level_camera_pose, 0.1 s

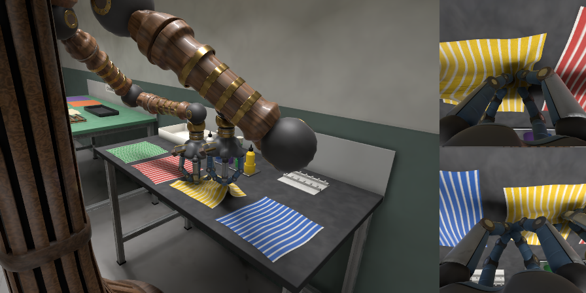R 28 454 905, 0 100 1, 2 -1 100, 0, tips 0 -10 175, 12 -1 171, -1 3 171, -14 0 173. L -85 507 1024, 0 100 -1, -100 0 2, 39, tips 0 26 179, 12 -1 182, 0 -32 178, -30 0 179. Base. Camera 529, 1 33 94, 100 -2 0
R507613476500600501502499600000t500500500i500500500m500500500r500500500 L479627506500600499400500502039t500500500i500500500m500500500r500500500 B500500500

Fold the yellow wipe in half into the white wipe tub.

R507613476500600500502500600000t500520485i476501482m501474479r528500480 L479628507500600500400500502037t500498499i489501497
